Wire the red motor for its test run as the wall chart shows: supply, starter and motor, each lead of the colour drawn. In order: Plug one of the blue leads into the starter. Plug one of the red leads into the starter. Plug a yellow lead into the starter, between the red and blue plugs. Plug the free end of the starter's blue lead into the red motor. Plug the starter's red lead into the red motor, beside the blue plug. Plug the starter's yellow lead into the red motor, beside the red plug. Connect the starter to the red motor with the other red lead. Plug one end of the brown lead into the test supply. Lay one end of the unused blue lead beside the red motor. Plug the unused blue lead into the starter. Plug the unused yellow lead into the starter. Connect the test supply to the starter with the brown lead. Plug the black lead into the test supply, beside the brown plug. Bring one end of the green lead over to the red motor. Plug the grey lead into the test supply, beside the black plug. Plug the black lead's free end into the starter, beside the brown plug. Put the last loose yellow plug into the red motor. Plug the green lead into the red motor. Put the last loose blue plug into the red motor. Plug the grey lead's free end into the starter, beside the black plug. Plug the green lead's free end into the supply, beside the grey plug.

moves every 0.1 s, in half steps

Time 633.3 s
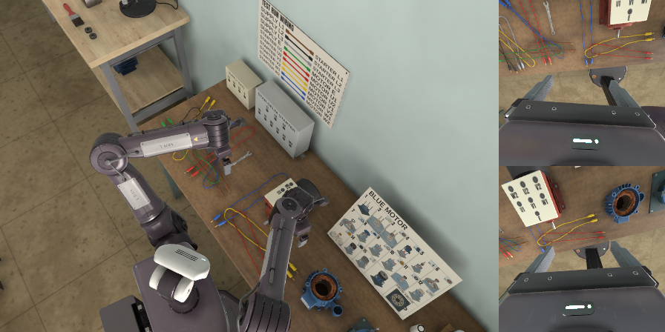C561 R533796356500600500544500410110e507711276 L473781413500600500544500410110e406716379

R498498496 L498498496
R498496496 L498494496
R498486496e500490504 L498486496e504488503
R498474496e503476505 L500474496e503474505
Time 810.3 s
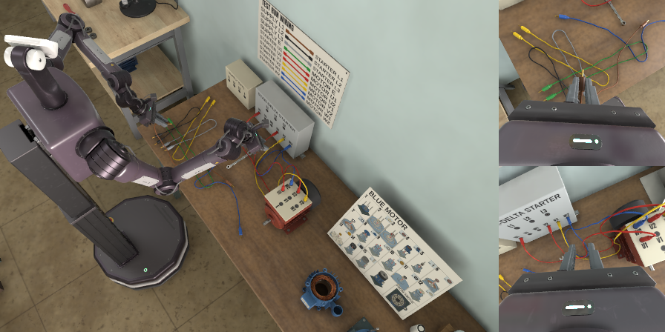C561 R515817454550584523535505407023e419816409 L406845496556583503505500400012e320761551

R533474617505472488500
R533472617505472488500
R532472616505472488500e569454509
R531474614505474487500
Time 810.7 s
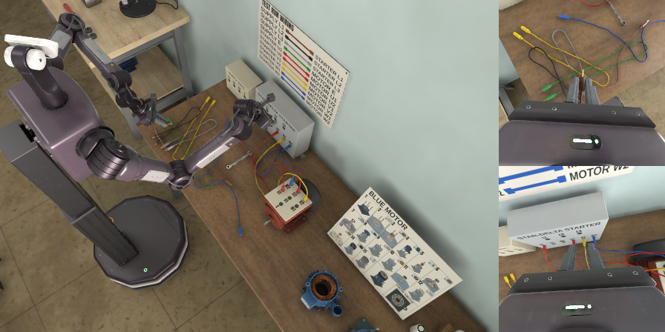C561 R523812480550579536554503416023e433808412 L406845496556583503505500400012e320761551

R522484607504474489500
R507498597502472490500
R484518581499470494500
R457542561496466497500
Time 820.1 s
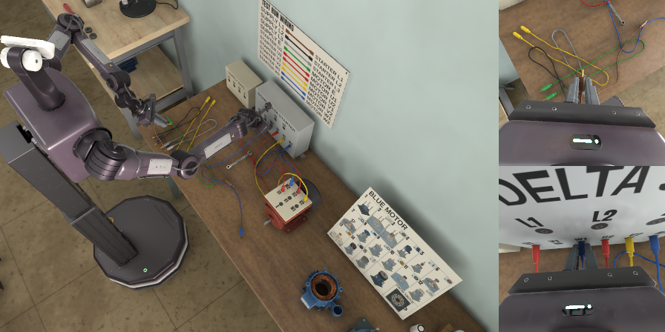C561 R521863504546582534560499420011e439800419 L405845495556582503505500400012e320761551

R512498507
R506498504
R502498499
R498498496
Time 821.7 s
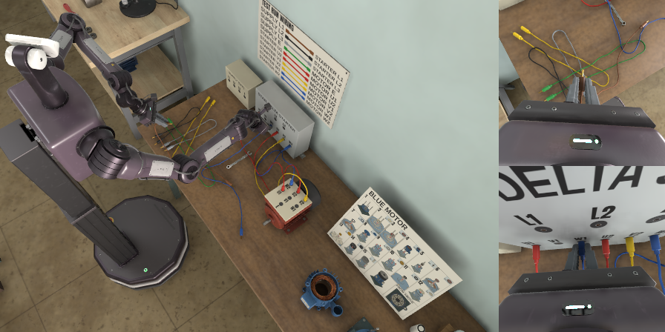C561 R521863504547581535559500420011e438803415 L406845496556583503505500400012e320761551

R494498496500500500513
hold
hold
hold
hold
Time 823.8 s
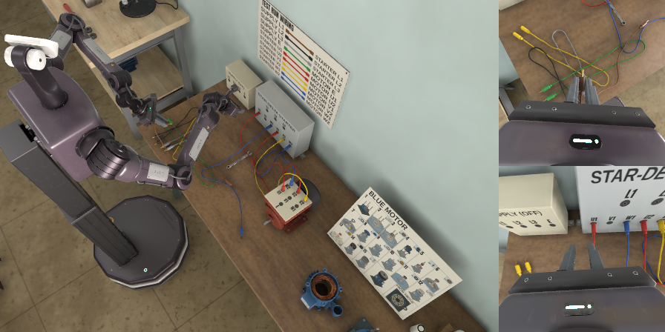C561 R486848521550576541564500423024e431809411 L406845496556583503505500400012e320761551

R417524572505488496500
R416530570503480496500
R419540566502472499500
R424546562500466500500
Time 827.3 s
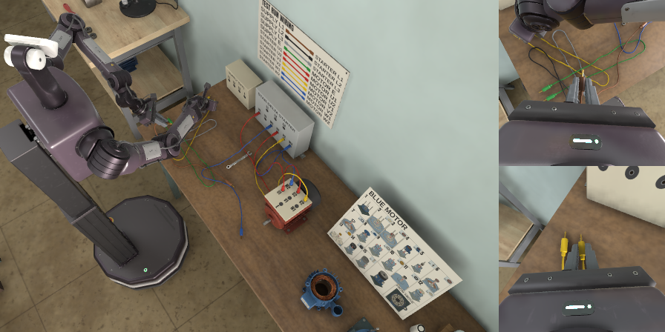C561 R452879554526573563593499463012e419802438 L406845496556583503505500400012e320761551

hold
hold
R498490496
R499480494
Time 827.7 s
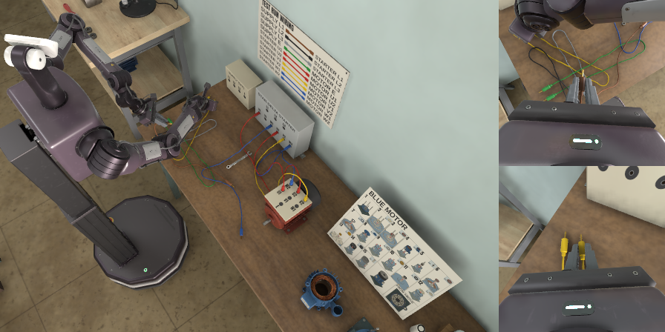C561 R452879554526573563593499462011e419802437 L406845496556583503505500400012e320761551

R500468491
R503456487501502502500e519508475
R513440480501508502500e524508468
R522432472498512501500
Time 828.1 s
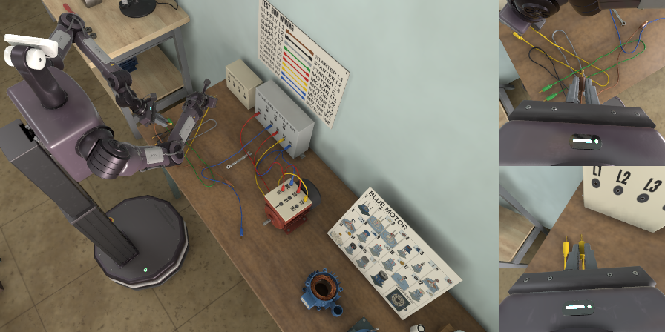C561 R453869551528573563592500460010e423805430 L406845496556583503505500400012e320761551

R533434459498518501500
R548440448498522501500
R558454436498522501500
R564466431500522500500
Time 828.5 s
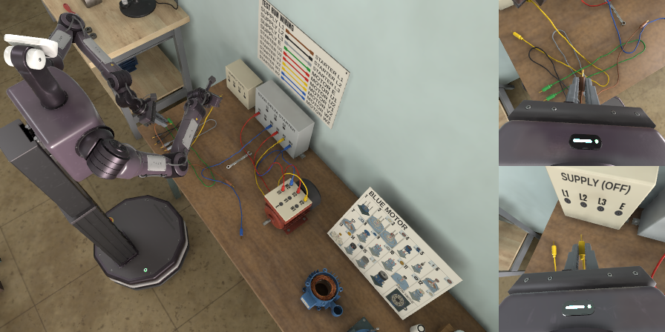C561 R463856540536574557585500447011e427808420 L406845496556583503505500400012e320761551

R567476427500522500500
R566478425500520500500
R566480425500520500500
R564482426502520499500
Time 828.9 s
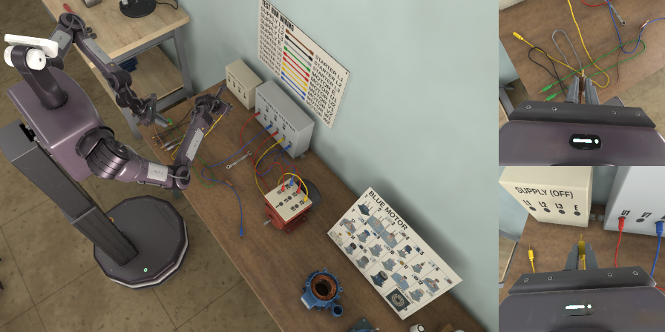C561 R478852524544574550575500434011e430811409 L406845496556583503505500400012e320761551

R564482426502518499500e516500459
R562486432501518497500
R559500444501516497500
R555512457502514499500
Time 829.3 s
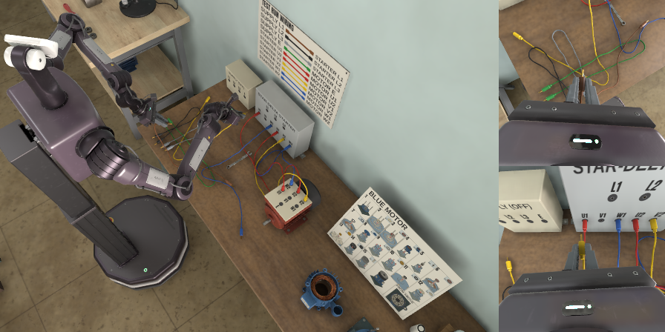C561 R492850510552573545566500424011e432811400 L406845495556583503505500400012e320761551

R549526472502510499500
R541538484501506497500
R533542495501504497500
R526536498502504499500
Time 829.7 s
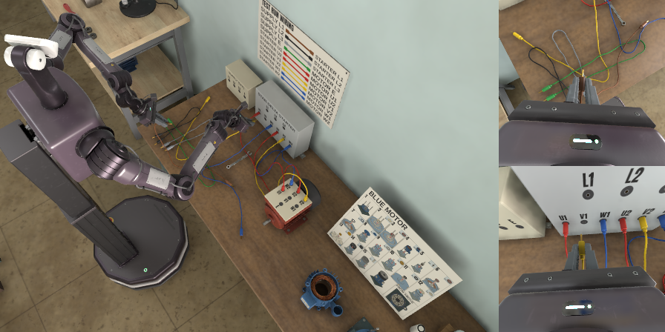C561 R502858506555572542561500421011e434810400 L406845496556583503505500400012e320761551

R517526498
R511516499
R504506498
R499500498
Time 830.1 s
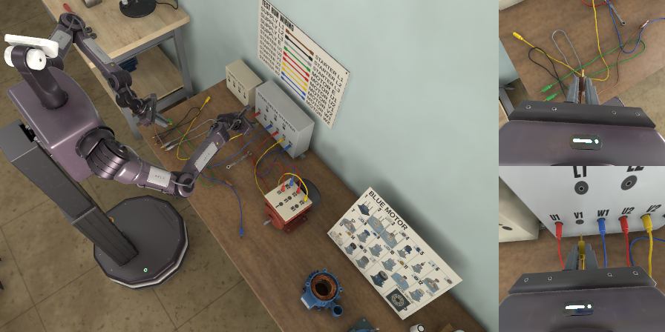C561 R505862506555572542560500420011e434809402 L406845496556583503505500400012e320761551

hold
hold
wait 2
R498498501
hold
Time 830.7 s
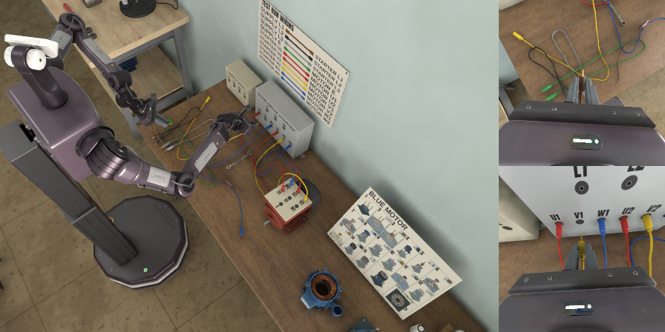C561 R505862506555572542560500420011e434809403 L406845496556583503505500400012e320761551

R497498499
hold
hold
R503498501500502500500
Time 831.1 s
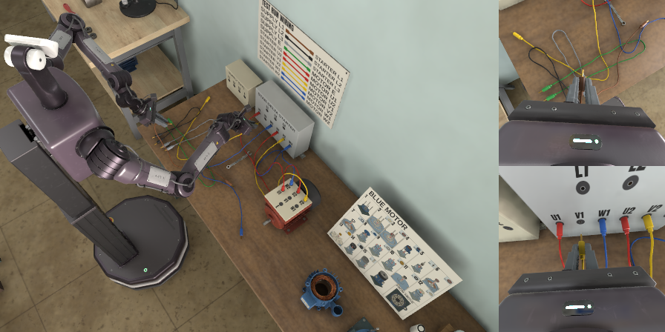C561 R504862507555572542560500420011e434809403 L406845496556583503505500400012e320761551

R509498505
R514498511
R518498514501500497500
R519498511
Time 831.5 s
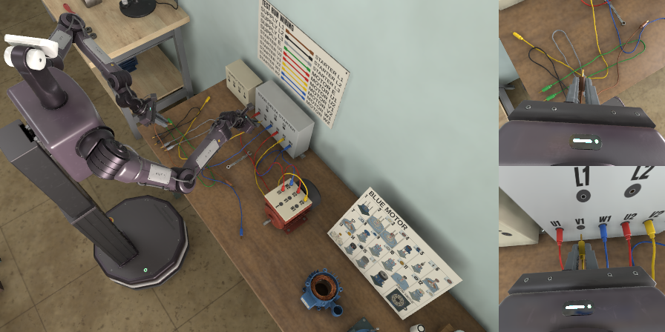C561 R508862509556572542560500420011e435808407 L406845496556583503505500400012e320761551

R516498510
R513496509
R510498506
R509498505
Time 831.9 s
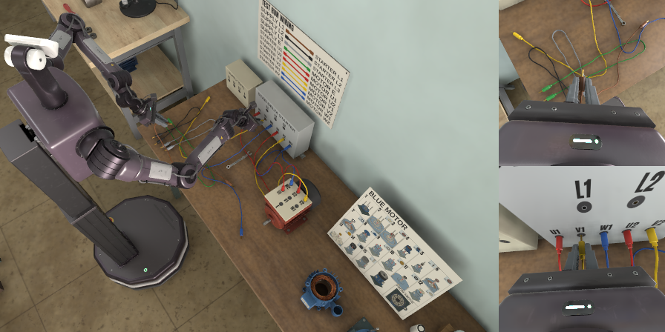C561 R511862511556571542560500420011e436806410 L406845496556583503505500400012e320761551

R505498502
hold
R503498501
hold
hold
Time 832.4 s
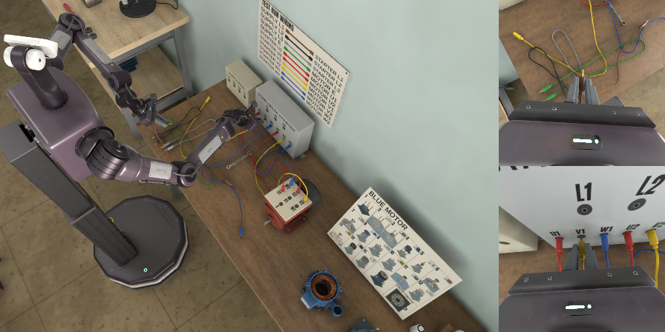C561 R511862512556571542560500420011e436806411 L406845496556583503505500400012e320761551

R512498507
R520498513
R522498514
R526500516
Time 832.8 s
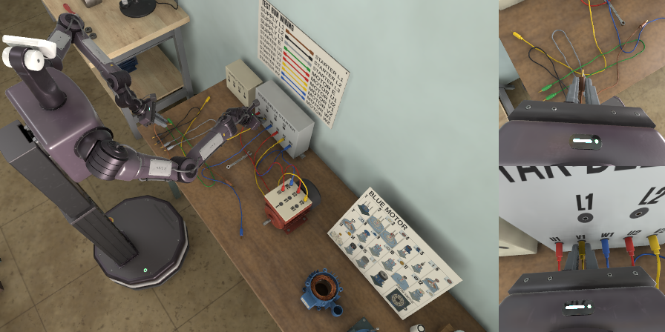C561 R514862513555572541560500420012e437804415 L405845495556583503505500400012e320761551

R520500514
R520498513
hold
hold
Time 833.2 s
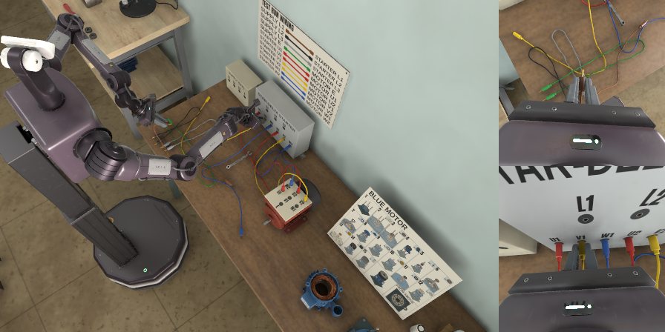C561 R514862513555573540560499420011e437802417 L405845495556583503505500400012e320761551

R512498507
R508498503
R502498499
R496498497
